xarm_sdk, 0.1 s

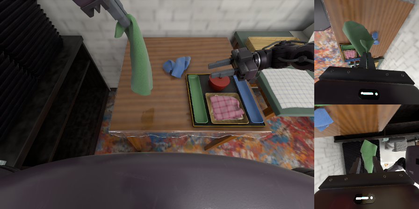R 462 -209 913, 0 95 -31, -100 0 0, 36. L 451 79 1093, 33 -36 -87, 94 6 33, 3. Base. Head 0 60. Camera 121 -1 1251, 50 0 -87, 0 -100 0
right.set_servo_cartesian([462.3, -208.8, 912.6, 179.1, 71.9, -90.9])
right.set_gripper_position(274)
left.set_servo_cartesian([450.8, 79.0, 1093.4, 159.3, 21.1, 86.0])
left.set_gripper_position(23)
base.move(0.0, 0.0, 0.0)
head.move(0.0, 59.9)

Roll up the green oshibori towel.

right.set_servo_cartesian([462.4, -208.8, 912.6, 179.5, 71.9, -90.6])
left.set_servo_cartesian([450.9, 79.0, 1093.5, 159.2, 21.1, 85.9])
left.set_gripper_position(30)
base.move(0.0, -0.1, 0.0)
